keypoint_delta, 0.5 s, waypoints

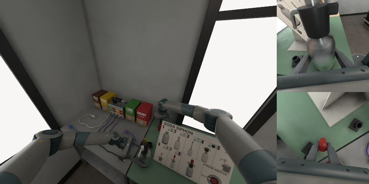R 201 698 596, 0 100 1, -95 0 -33, 32. L 44 718 341, 84 50 -23, -26 0 -96, 85. Base. Camera 777, 0 49 87, 100 0 0

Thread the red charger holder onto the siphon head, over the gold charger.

R466354448491501508510500490 L500500500503500509498500490 B500500500
